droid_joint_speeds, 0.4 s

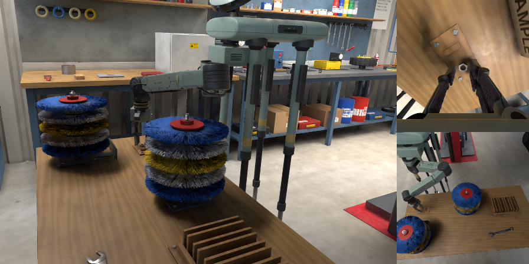R joints -75 103 93 133 82 79 -125, 572 51 39, 0 0 -100, 92 -38 0, 31. Torso joints 611. Base. Camera 773 1347 502, -32 -90 -31, -95 32 4

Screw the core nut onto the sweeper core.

[0.01, -0.02, 0.05, 0.00, 0.04, -0.02, -0.01, 0.74, 0.000, 0.000, 0.000, 0.000]
